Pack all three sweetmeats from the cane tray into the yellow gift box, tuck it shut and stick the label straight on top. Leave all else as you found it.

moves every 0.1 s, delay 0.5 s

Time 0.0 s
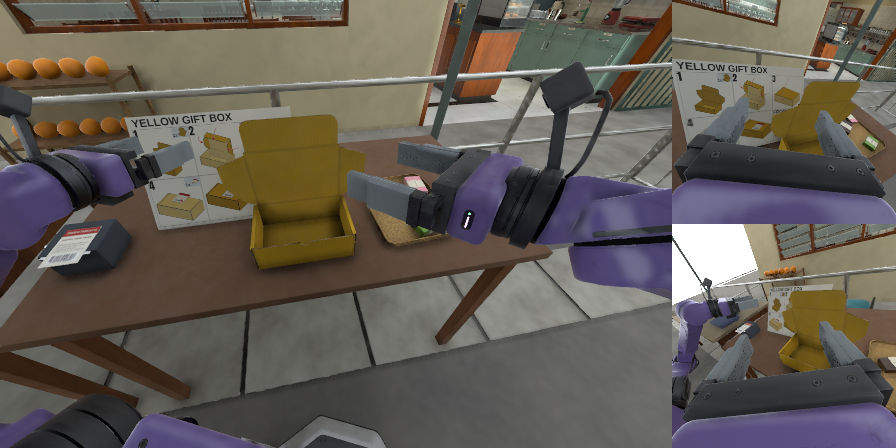C544 R513538315425514565566506575094e624541235 L427549349524519595597496476094e372596251

hold
R500498500 L500498500
R500494500e500495500 L500495500e500495500
R500489500e500489500 L500489500e500489500
R500482500e500482500 L500482500e500482499
R500477499e500477500 L500476500e500477500
R500471499e500473499 L500471500e500472502
R500469500e499472499 L500469500e499471503
R500470500e499473499 L500471500e499472502
R500473500e500475500 L500473500e500474501
R500474500e500475500 L500474500e500474500
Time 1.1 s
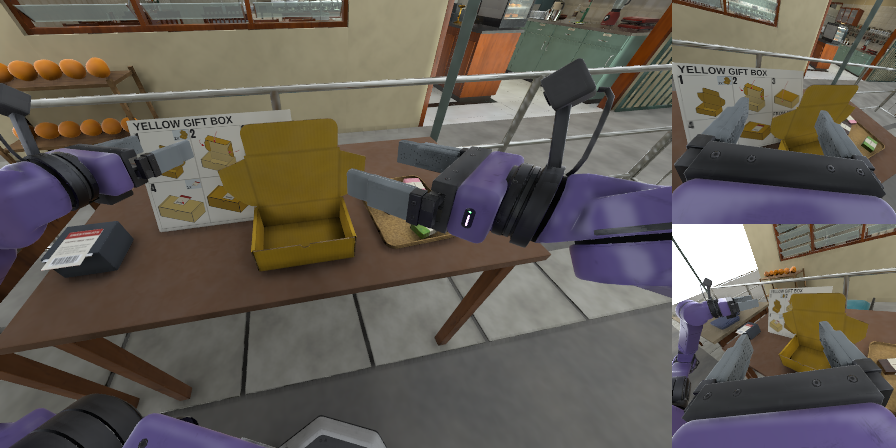C544 R513538315425514565566506575094e624540235 L427549349524519595597496476094e372595251

R501475500e500475500 L500475499e500475500
R501476500e500475500 L500476499e500476499
R500475500e500475500 L500475500e500475500
R500476500e500475500 L500475500e500475500
R500476500e500475500 L500476500e500475500
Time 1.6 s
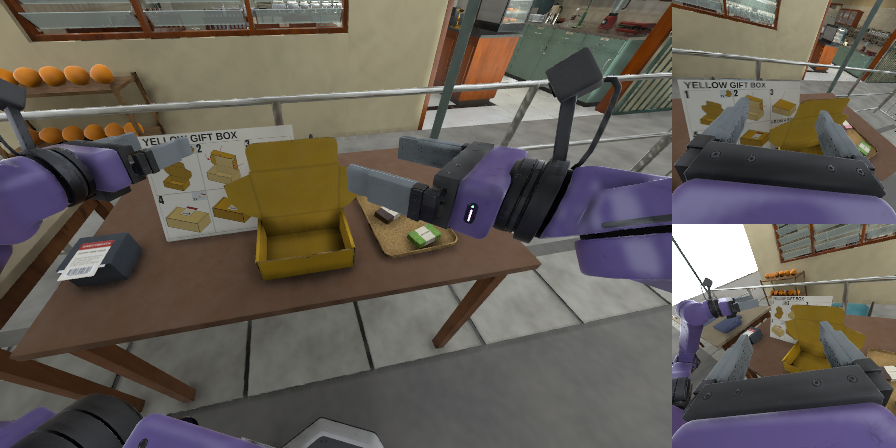C544 R513536315425514565566506575094e624539235 L427548349524519595597496476094e371594252

R500475500e500475500 L500475500e500475500
R500475500e500475500 L500475500e500476500
R500475500e500475500 L500474500e500475501
R500475500e500475500 L500475500e500475500
R500475500e500475500 L500475500e500475500
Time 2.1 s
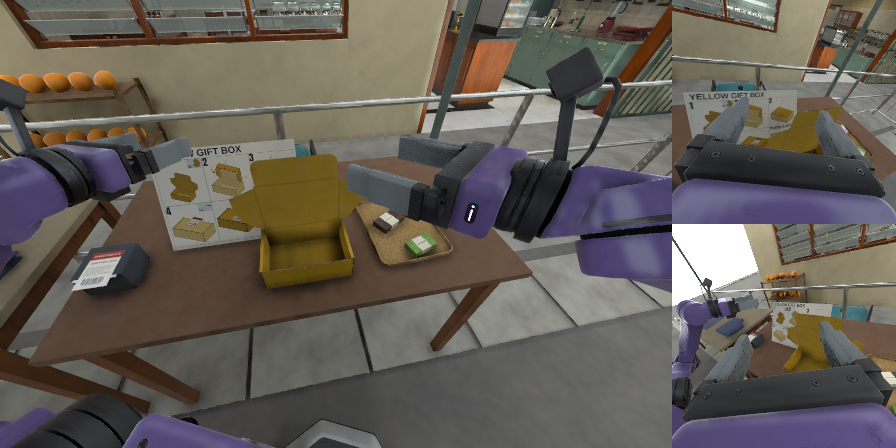C544 R513537315425514565566506575094e624539235 L427548349524519595597496476094e371594252

R500476500e501476500 L501476500e500476499
R500476500e501476500 L501476500e500476499
R500476500e501476500 L500476500e500476499
R501475500e500476500 L500476500e500476499
R500476500e501476500 L500477500e500477499
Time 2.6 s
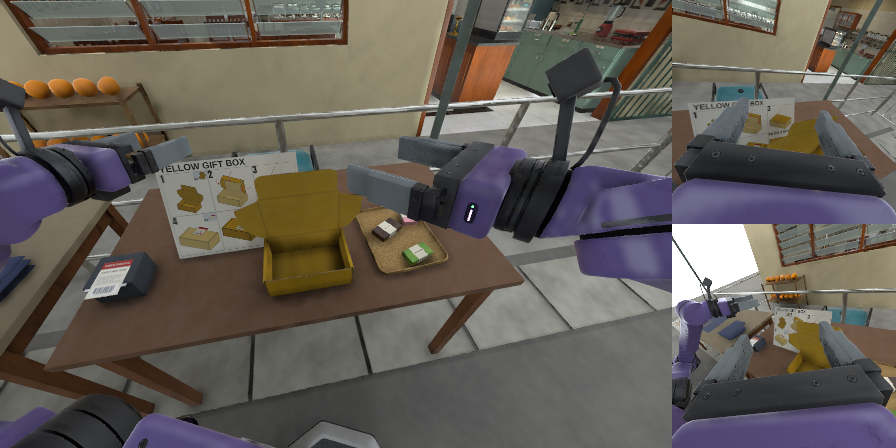C544 R513537315425514565566506575094e624539235 L427548349524519595597496476094e371594252

R500480500e501477500 L500480500e501479497
R500486499e501482500 L500485500e501484497
Le501491497
hold
hold
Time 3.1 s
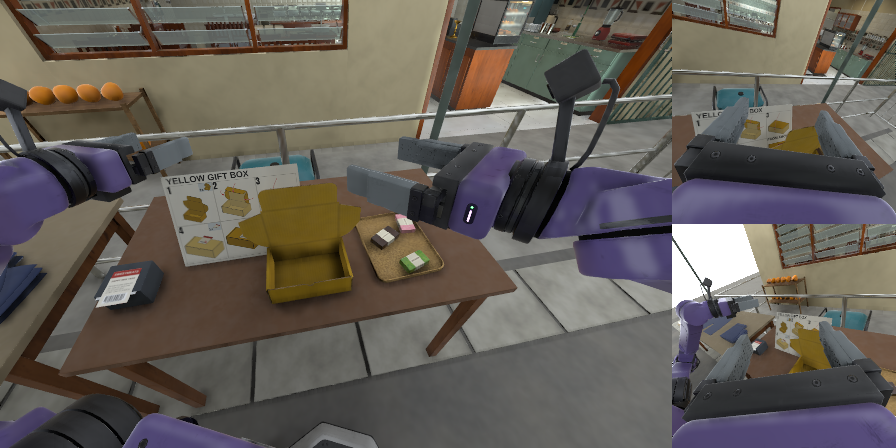C544 R513537316425514565566506575094e624539235 L427548349524519595597496476094e371594252

R500499501
hold
hold
L500499499
B501500503
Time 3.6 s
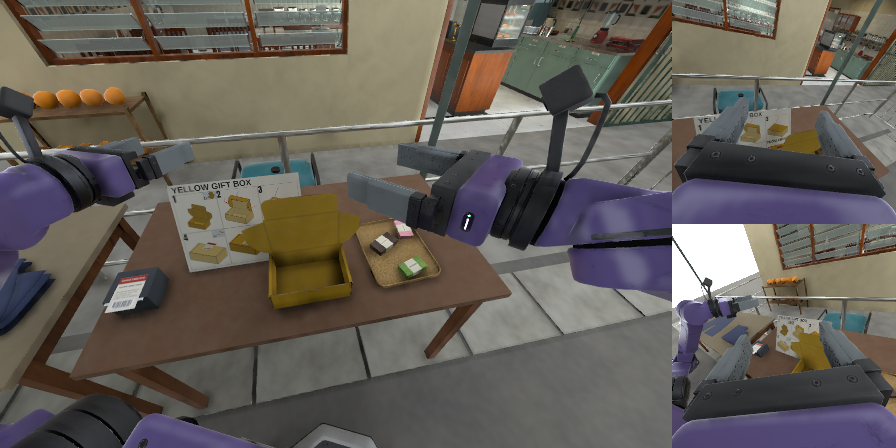C544 R513539315425514565566506575094e625541235 L427550349524519595597496476094e372596251

B503500514
B505500530
R499500501 L499500501 B508500546
B510501558
R498500501 L497500500 B512501567
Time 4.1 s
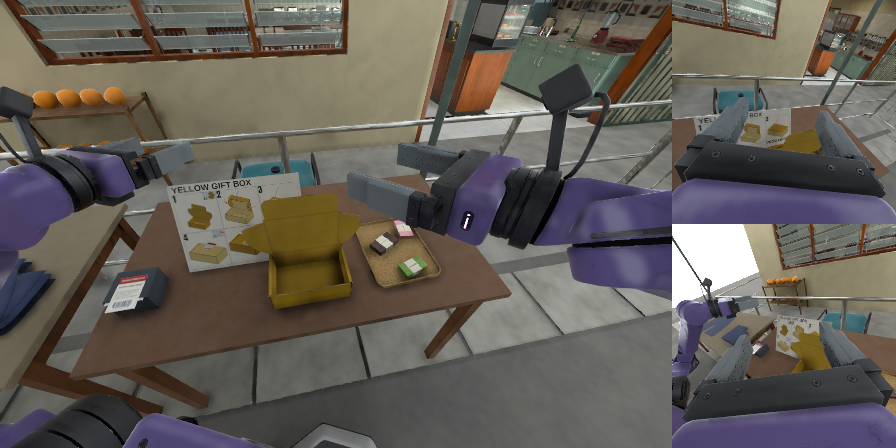C544 R513539316425514565566506575094e625541236 L427550349524519595597496476094e372596251

B513501571
R499499500 B513501570
L500500500 B512501565
B511501557
B509500545
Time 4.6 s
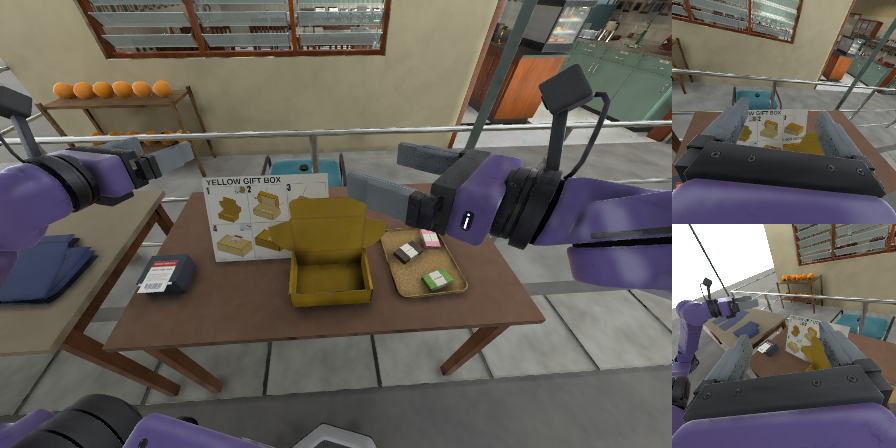C544 R513539315425514565566506575094e624541235 L427550349524519595597496476094e372596251

B506500530
L502499500 B502500513
R502500498 L503499499
hold
hold
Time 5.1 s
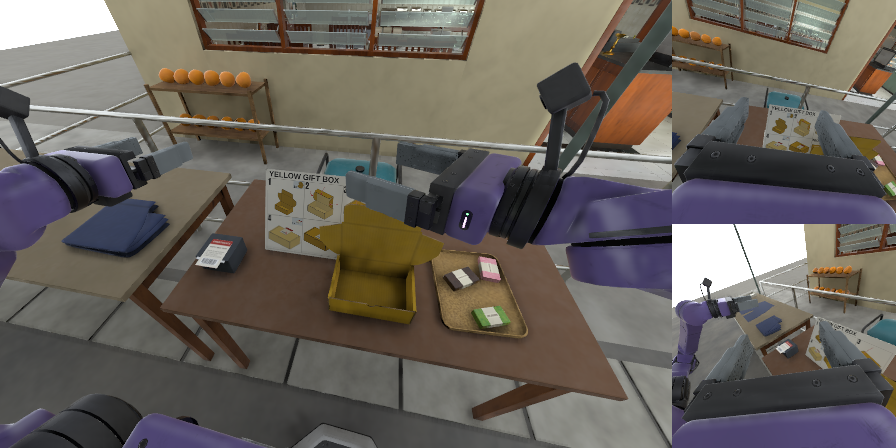C544 R512539316425514565566506575094e625541235 L426550348524519595597496476094e372597250

hold
R500500501
hold
hold
hold
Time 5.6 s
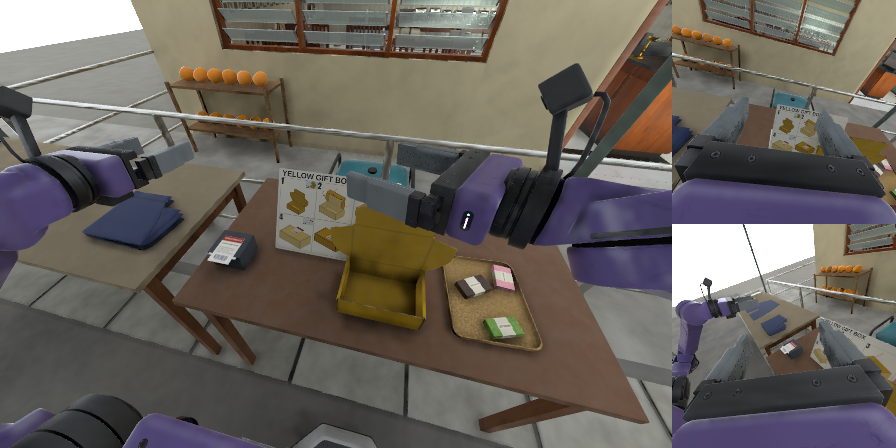C544 R513539315425514565566506575094e624541236 L427550349524519595597496476094e372596251

R505511503498502499460
R510524508495505498460
R518542514491510497460
R525555518488513496473
R530563519486515495500
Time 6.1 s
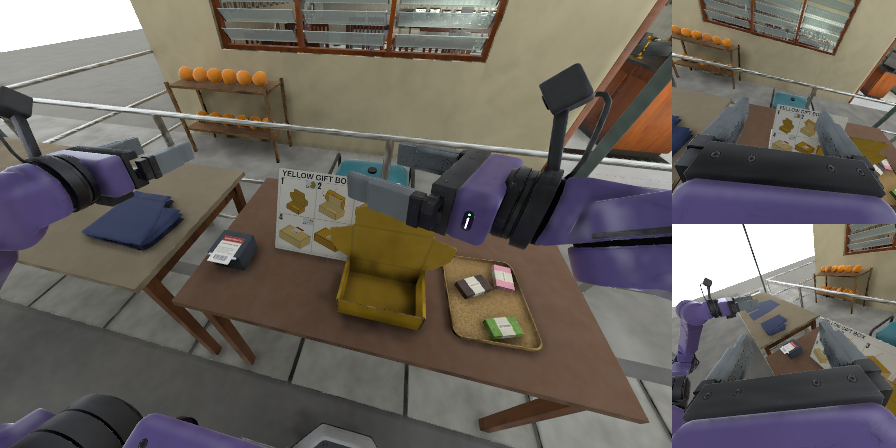C544 R513539315425514565566506575094e625541235 L427550349524519595597496476094e372596251

R532566519485515494500
R533566519485516494500e504512507
R533566518484516494500e503511509
R534565517484517493500e501509512
R535565516484517493500
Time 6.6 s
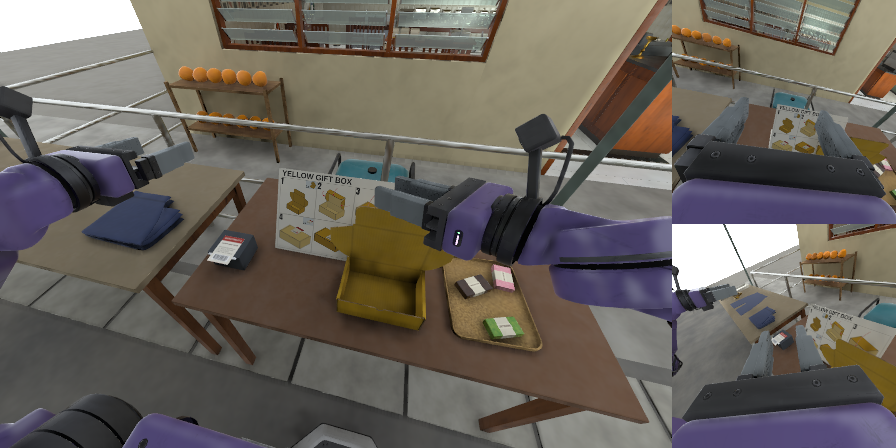C544 R521556321435526572576512564034e626544235 L427550349524519595597496476094e372596251

R534566515484517493500
R534566514484517494500
R532567513484517494500
R531567513484517494500
R529568513484517493500e489504532
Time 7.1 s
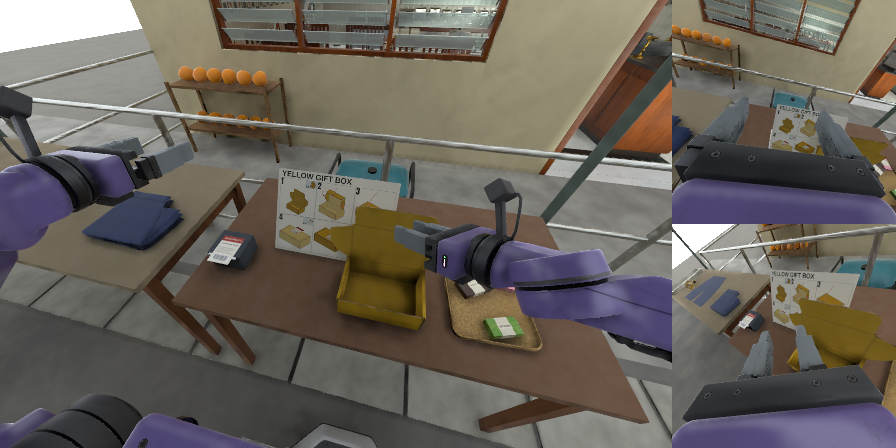C544 R535584329457548576590517541034e627549239 L427550349524519595597496476094e372596251

R528568512484517493500e487506535
R527568512484517493500e484508538
R527568511484517494500
R526568511484517494500
R525565510485516494500e477514538
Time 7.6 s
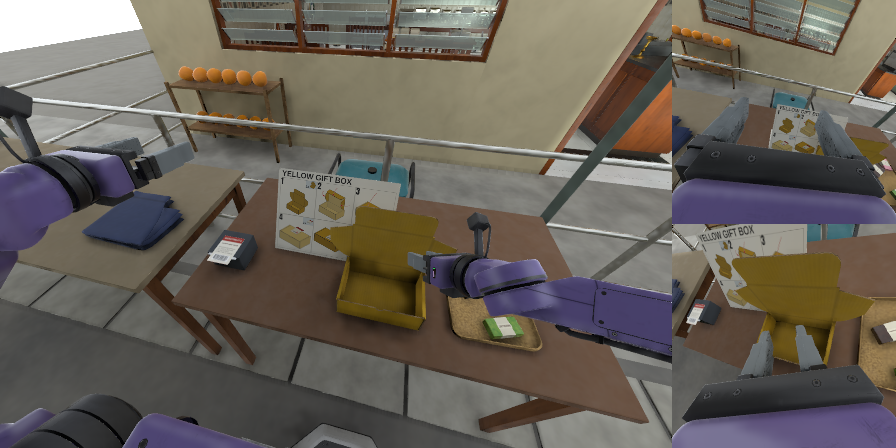C544 R549613335480568570598515513034e624550249 L427550349524519595597496476094e372596251

R521554508487513494500e479514532
R516540506490510496500e484513523
R509523503
R504510501498503499500
hold
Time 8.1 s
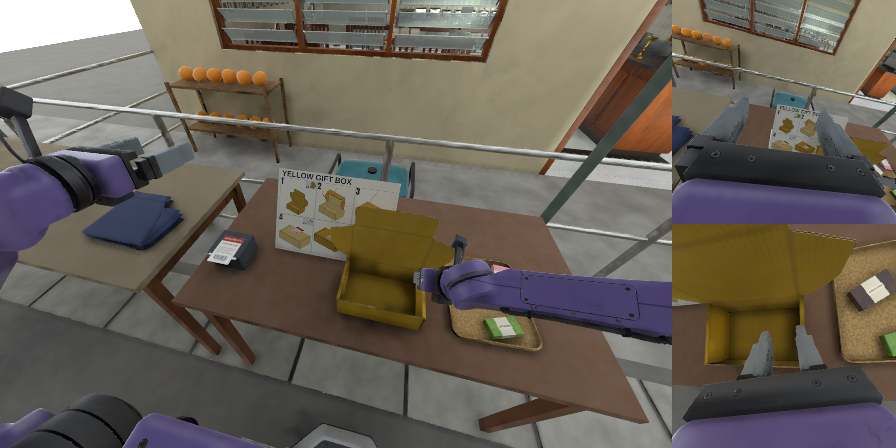C544 R560643340503584554599505486034e616555266 L427550349524519595597496476094e372596251

hold
hold
hold
R500507500
R501515500
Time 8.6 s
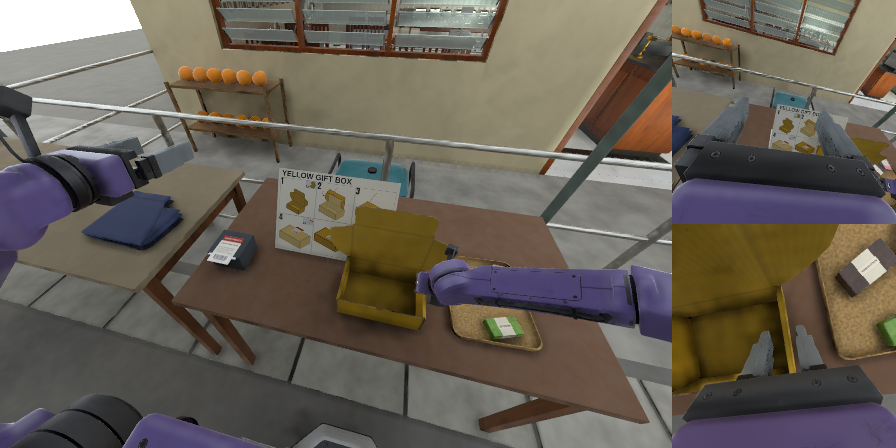C544 R564654342511588546597500477034e612558272 L427550349524519595597496476094e372596251

R501526500
R501531501e496519509
R500531500e497520508
R501525500
R500515499
hold
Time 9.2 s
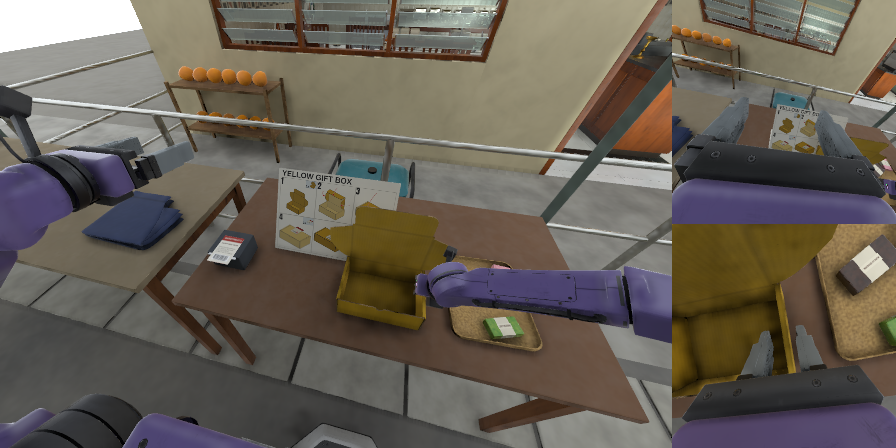C544 R565658342511588546597500477034e611560274 L427550349524519595597496476094e372596251

R500502499
R500501500
R500501500
R500501500500500500475
hold
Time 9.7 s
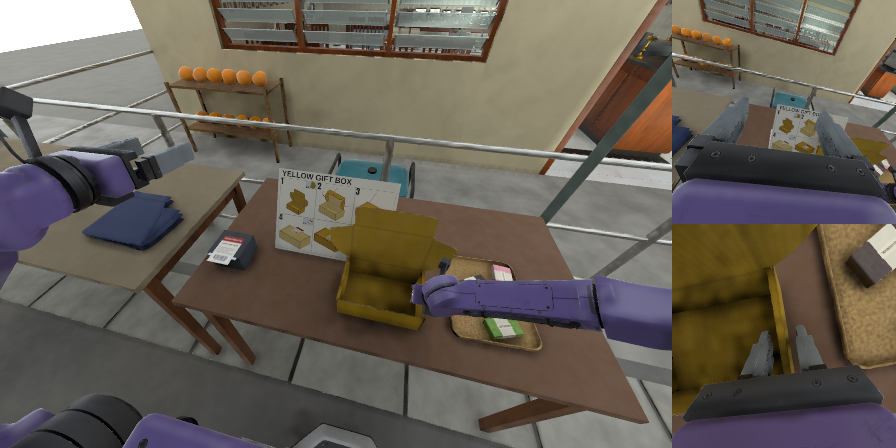C544 R565668342511588546597500477034e610566276 L427550349524519595597496476094e372596251

hold
hold
hold
R500500500500500500495
hold
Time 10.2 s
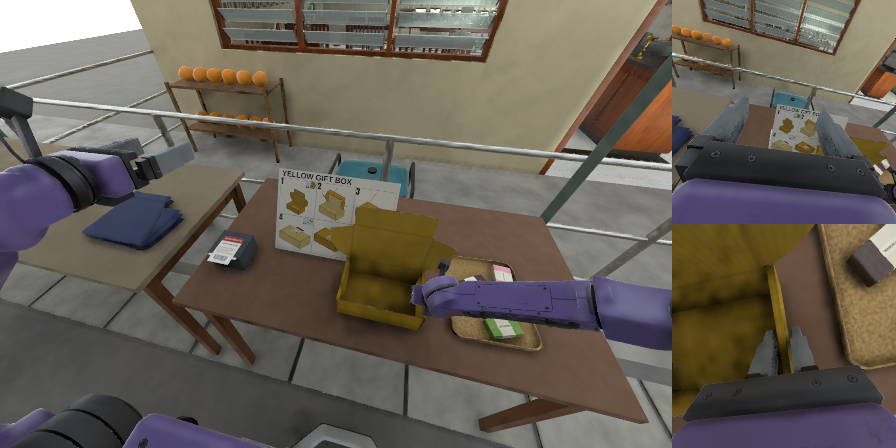C544 R565668342511588546597500477014e610567276 L427550349524519595597496476094e372596251

hold
R493500501
R485499503
R473499506
R465499509e477503518
R466500508e479505516
R472500506
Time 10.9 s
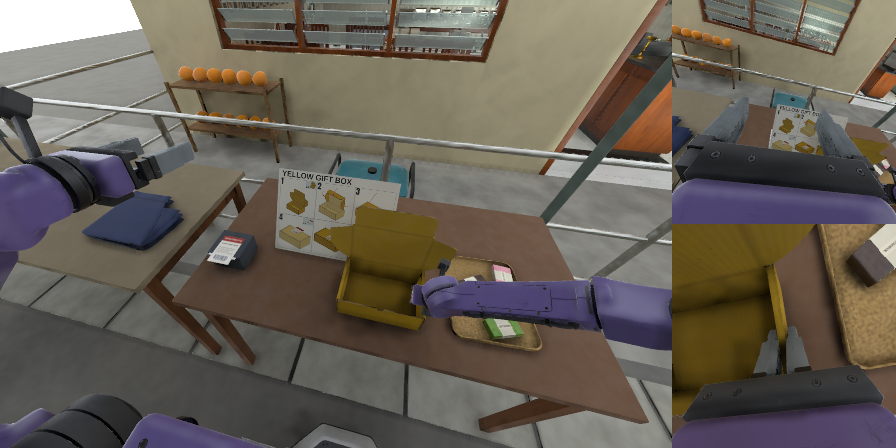C544 R565668342511588546597500477013e610566276 L427550349524519595597496476094e372596251

R483500504
hold
hold
hold
hold
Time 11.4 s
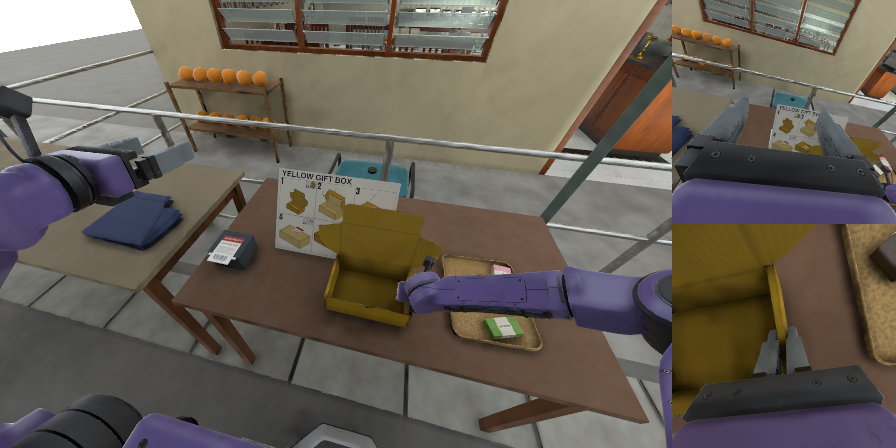C544 R553668344511588546597500476013e602567283 L427550349524519595597496476094e372596251

hold
R500500500500500500513
hold
hold
hold
R500498500
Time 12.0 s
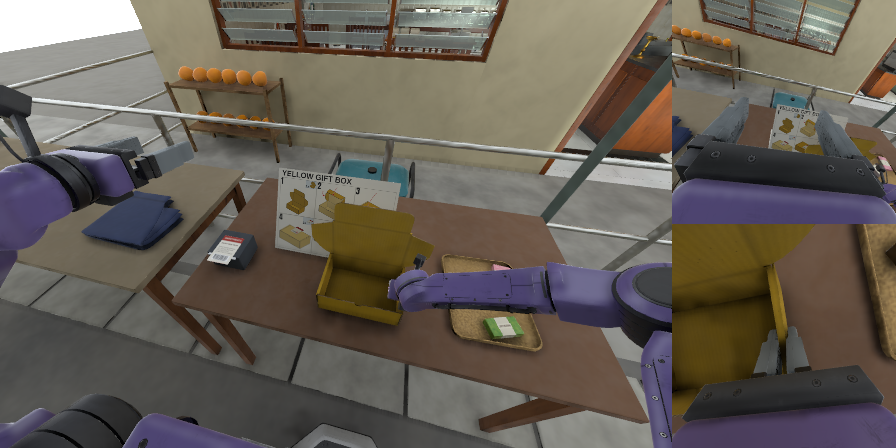C544 R550668345511588546597500477013e600568284 L427549349524519595597496476094e372596251

R500491500
R501482500
R504470499500502500500
R510460498500504500500e511477488
R523455496500510500500e516473482
R535456494500516500500e519474478
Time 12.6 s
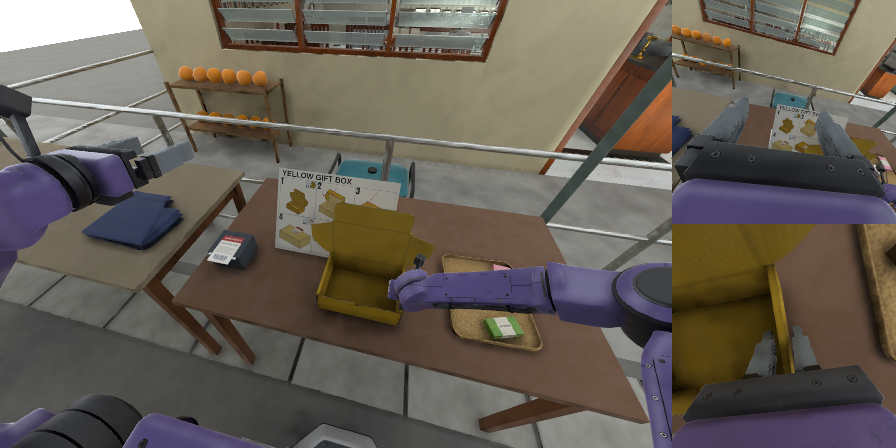C544 R550667345511588546597500477026e600567284 L427550349524519595597496476094e372596251

R546464494500521500500e519477477
R551474495499523500540e517484479
R552489499499524499540e513492485
R551501502499525499536e508500492
R550511506500525499500e503505499
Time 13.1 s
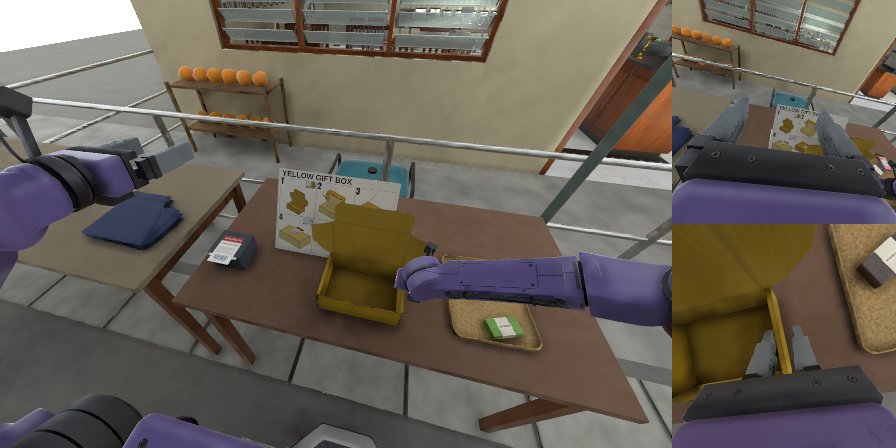C544 R556651344515588545594500467026e605557278 L427550349524519595597496476094e372596251

R548515509500525499500e500507503
R547518511500525499500e498510506
R545519513500525500500e496514509
R544520515500525500500e493516512
R542520518501524499500e491519514
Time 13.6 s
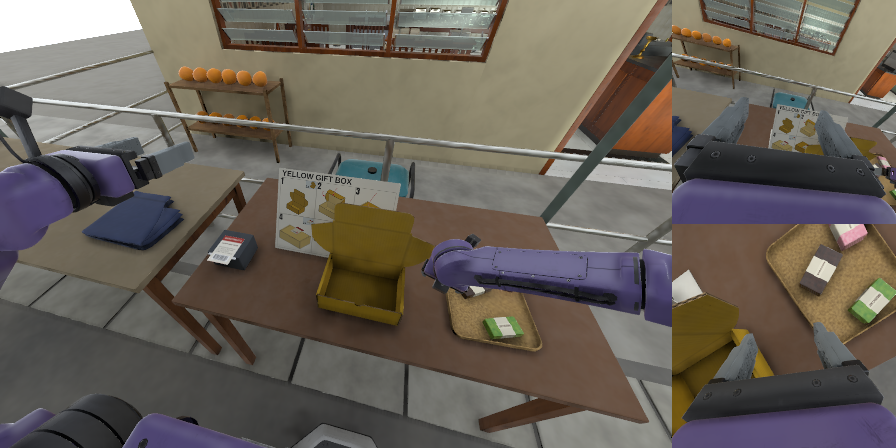C544 R578646344530588536577500437080e611554272 L427550349524519595597496476094e372596251

R540519519501523499500
R536518518501521499500
R526513514500515500500
R515508508500509500500
R506503504
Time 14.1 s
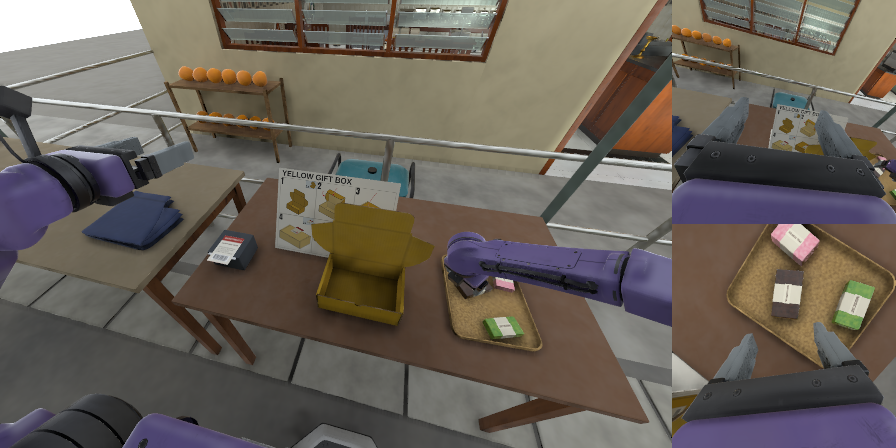C544 R597655350541588523549500413080e609560276 L427550349524519595597496476094e372596251

hold
hold
hold
hold
R503507501
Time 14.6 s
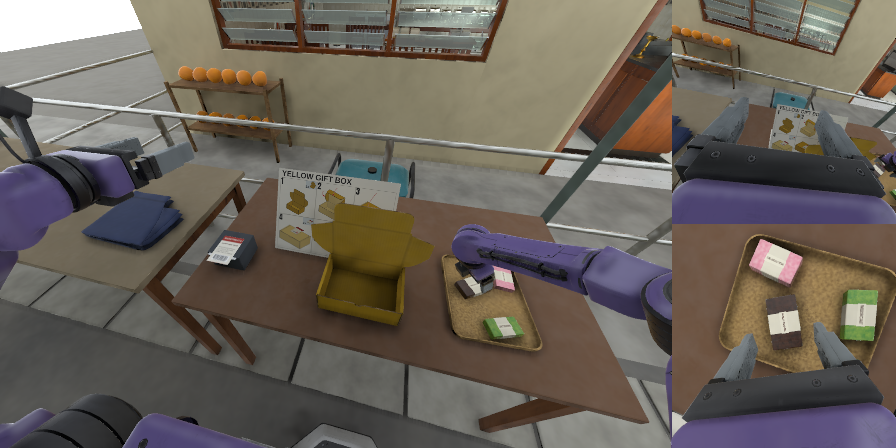C544 R608660355546588513529499404080e605566280 L427550349524519595597496476094e372596251

R506516502
R510527503
R513533504
R513533504e496525505
R511529503e497524502
R508522502e497519502
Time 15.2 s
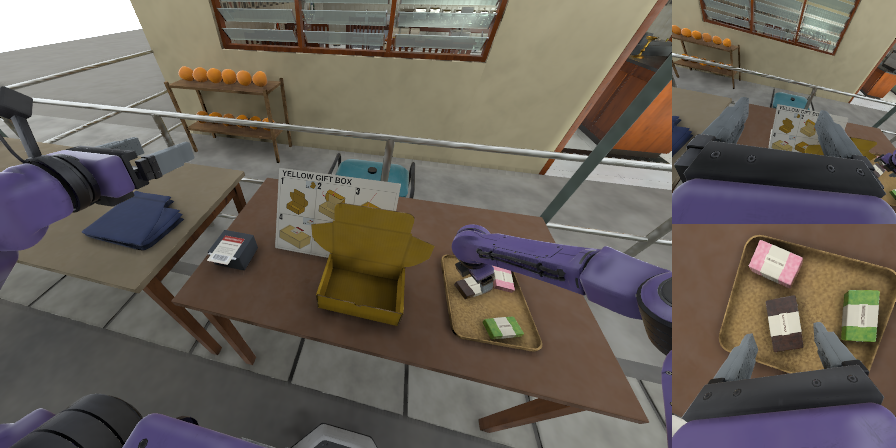C544 R609662356546588514529500404080e604568281 L427550349524519595597496476094e372596251

R506515501501500500500
R504509501
R502505500
hold
hold
